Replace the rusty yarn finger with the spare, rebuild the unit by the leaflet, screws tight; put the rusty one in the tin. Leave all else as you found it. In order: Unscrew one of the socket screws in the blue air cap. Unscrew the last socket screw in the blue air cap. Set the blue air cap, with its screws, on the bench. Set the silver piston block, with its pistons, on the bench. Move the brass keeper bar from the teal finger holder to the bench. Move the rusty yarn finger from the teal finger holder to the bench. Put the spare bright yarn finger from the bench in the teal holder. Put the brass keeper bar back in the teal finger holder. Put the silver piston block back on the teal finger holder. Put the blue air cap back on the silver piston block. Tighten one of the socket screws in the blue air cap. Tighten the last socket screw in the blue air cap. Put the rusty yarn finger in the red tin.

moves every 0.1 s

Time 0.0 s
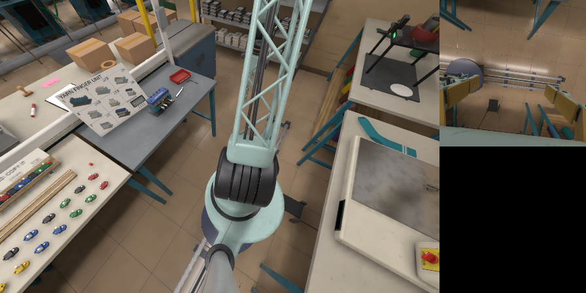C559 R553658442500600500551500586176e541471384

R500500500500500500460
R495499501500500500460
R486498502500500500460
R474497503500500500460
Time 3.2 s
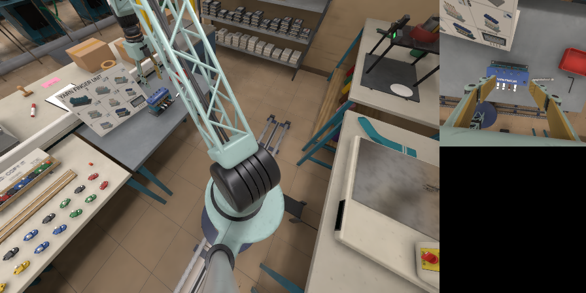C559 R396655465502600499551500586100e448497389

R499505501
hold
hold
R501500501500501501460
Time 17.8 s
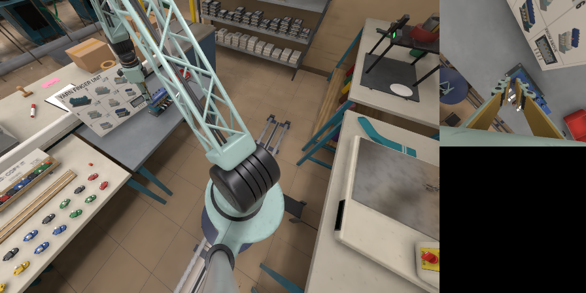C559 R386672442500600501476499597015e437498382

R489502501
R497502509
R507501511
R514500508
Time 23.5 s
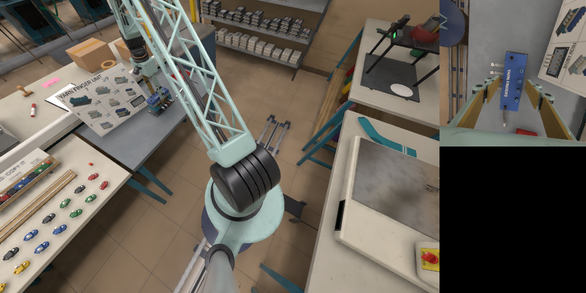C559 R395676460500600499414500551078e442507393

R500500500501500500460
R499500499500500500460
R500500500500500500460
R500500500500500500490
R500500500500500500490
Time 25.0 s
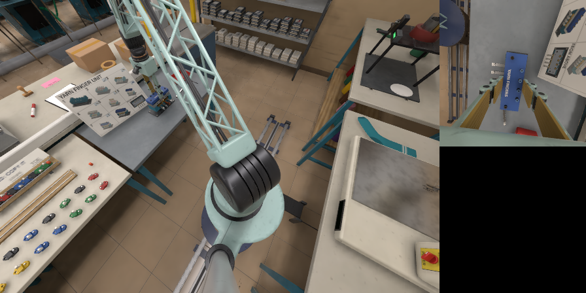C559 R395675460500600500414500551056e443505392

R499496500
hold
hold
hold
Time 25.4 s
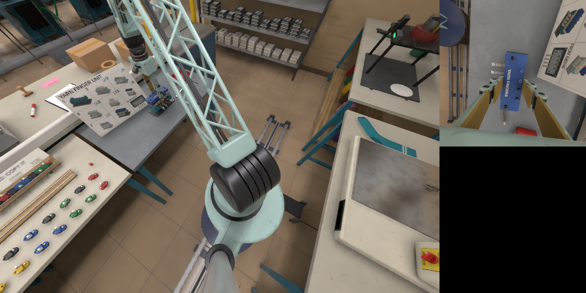C559 R395674460500600500414500551056e442505392

R501492500
R501485500
R500480500
R500480499
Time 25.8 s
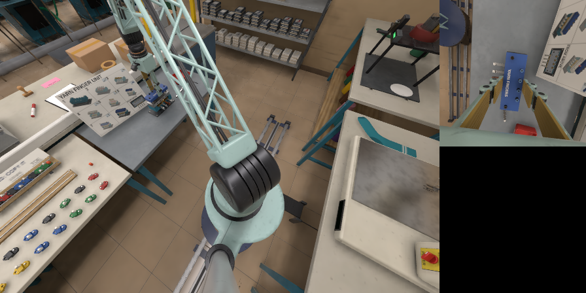C559 R395669460500600500414500551056e444502390

R503483493
R507486485
R511492474
R515497464
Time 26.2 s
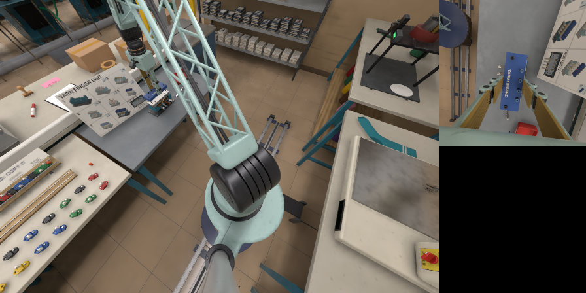C559 R398664453499600501414499551056e446495385

R518504457
R519510455
R519518456
R517524460
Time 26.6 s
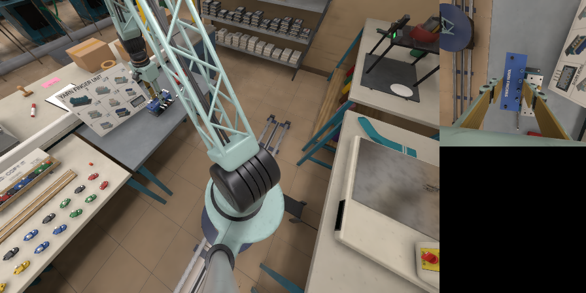C559 R406669435499600502414498551056e447488379

R515532467
R512539473
R507541483
R504541490
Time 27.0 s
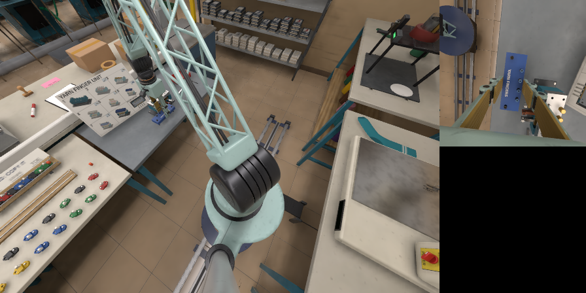C559 R410683423500600501414499551056e442495382

R502537496
R501533499
R500521500
R500509500
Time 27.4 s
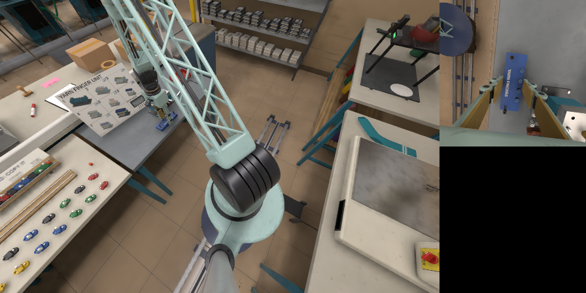C559 R411700422500600500414501551056e437506388

R500501500
hold
R500499500
hold
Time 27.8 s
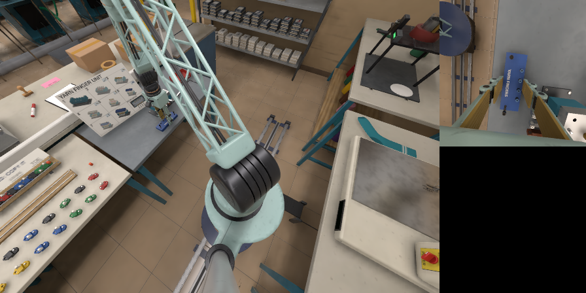C559 R411701422500600500414500551056e437506389

R500501500500500500522
R500501500
hold
hold
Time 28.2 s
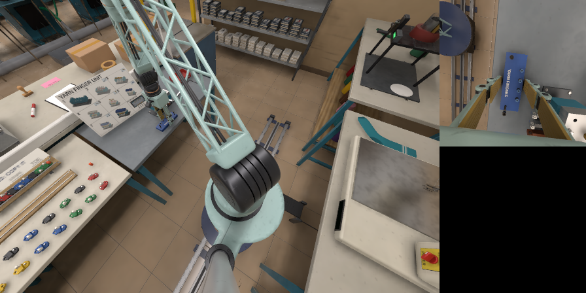C559 R411701422500600500414500551069e437506389

hold
hold
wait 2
R500487500
R500473500
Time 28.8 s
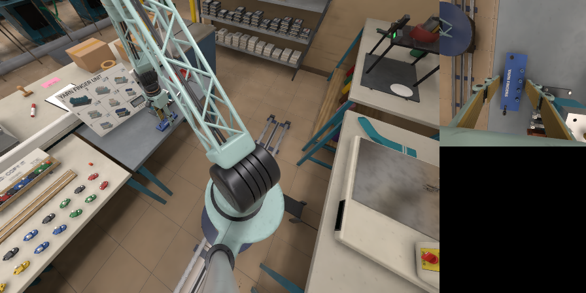C559 R411701421500600500414500551078e438505388

R499462503
R497461508
R493461517
R489463525
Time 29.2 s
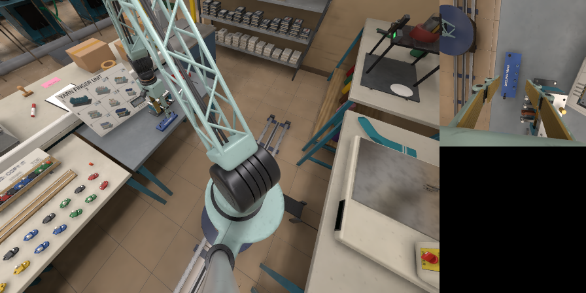C559 R410682426500600501414499551078e443493382

R485471534
R483479538
R482487542
R482493544
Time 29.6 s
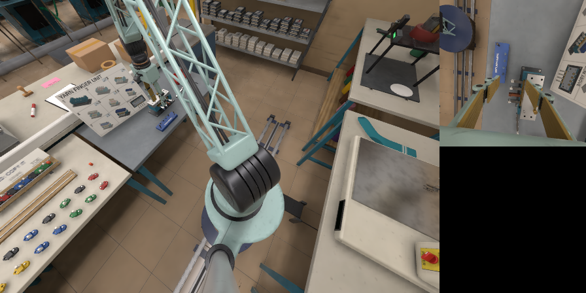C559 R403672441500600499414501551078e445494384

R482500543
R483508539
R487514530
R492518519
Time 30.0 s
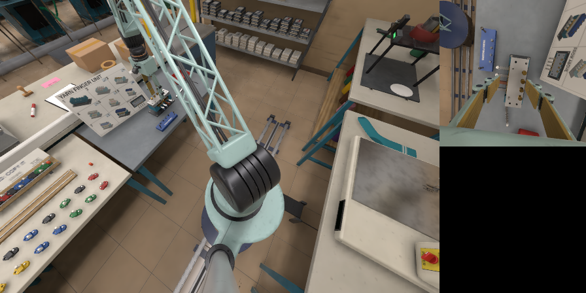C559 R396674457501600498414502551078e443505392

R496519509
R498517503
R500513500
R500507500
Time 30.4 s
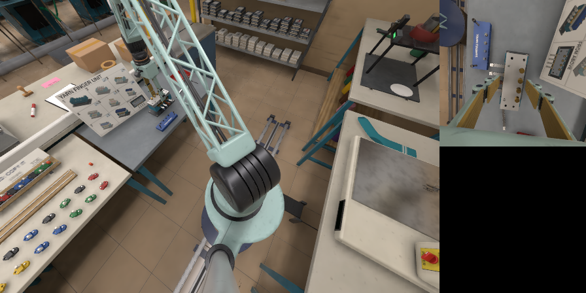C559 R395681460501600499414501551078e441510395

R500503500
hold
hold
R500500500500500500460
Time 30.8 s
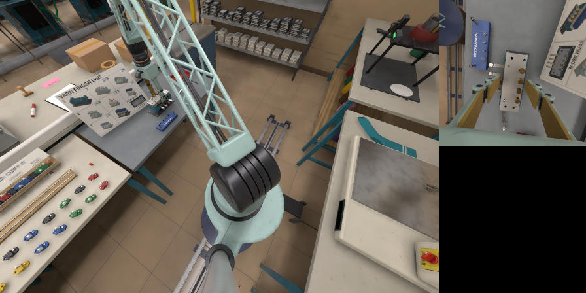C559 R395682460500600500414500551078e441510395

R500500500500500500460
R500500500500500500460
R500500500500500500460
R500500500500500500460
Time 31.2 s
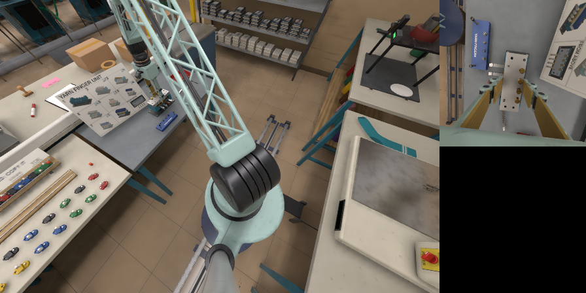C559 R395682460500600500414500551056e441510395

R500500500500500500490
R500500500500500500490
R500500500500500500490
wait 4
R500490500
R499480499
R497477493
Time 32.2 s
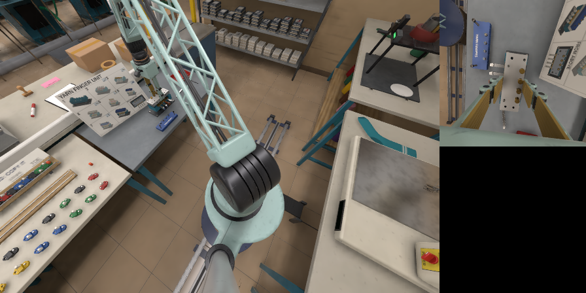C559 R395678459500600500414500551056e442508393

R493481486
R487488476
R482490465
R479495459
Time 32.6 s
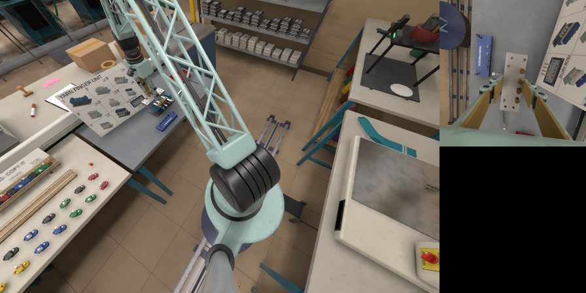C559 R390673450500600501414500551056e439501386

R477498456
R477501455
R477505456
R477508456
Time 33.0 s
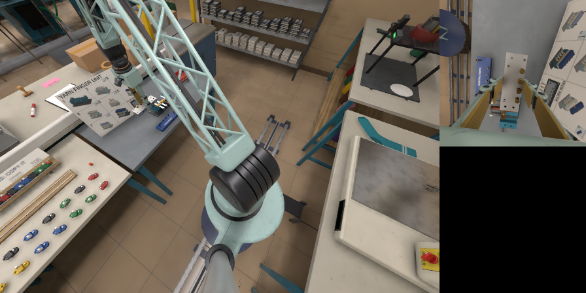C559 R380674430500600501414500551056e431498375

R478512457
R479518459
R481524463
R486530473
